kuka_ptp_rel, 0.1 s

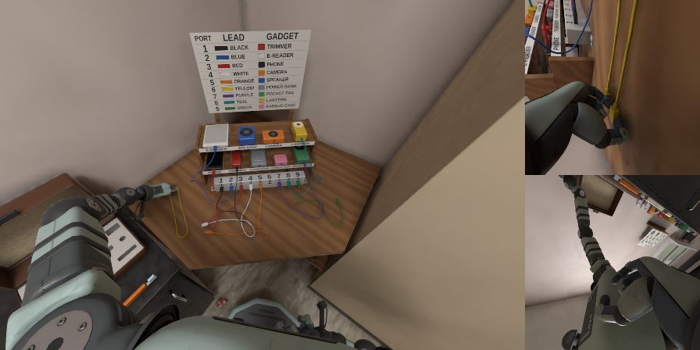R joints -14 49 120 111 18 -70 31, 151 -52 982, 33 26 91, -35 93 -14, 14, tips 15 21 91, 14 58 92, 6 36 62, -9 34 55. L joints 77 53 16 45 -43 -16 -102, 540 524 801, 47 30 -83, -56 83 -1, 11, tips 14 -24 90, 14 -59 91, 5 -37 62, -8 -34 55. Torso joints 784. Base. Head 9 50. Camera 128 13 1513, 63 10 -77, 15 -99 0

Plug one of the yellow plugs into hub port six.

R: GRIP(14.0)
L: GRIP(9.1)
L: SET_thumb({thumb_x -0.1, thumb_y 1.0, thumb_z 0.0})
